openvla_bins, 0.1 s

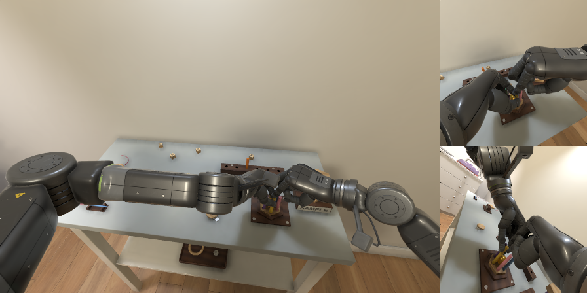R 145 123 512, -46 43 77, -70 -71 -2, 0, tips 21 44 80, 17 47 124, 6 44 74, -9 33 67, -22 38 60. L 139 140 526, 59 67 46, -21 67 -71, 0, tips 15 -36 124, 16 -55 126, 7 -44 66, -10 -41 59, -21 -40 54. Base. Head 8 31. Camera 527, -2 -77 -64

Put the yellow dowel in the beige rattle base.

128 128 128 128 128 128 0 128 128 128 128 128 128 128 128 128 128 128 128 128 128 128 128 128 128 128 128 128 1 128 128 128 128 128 128 128 128 128 128 128 128 128 128 128 128 128 128 128 128
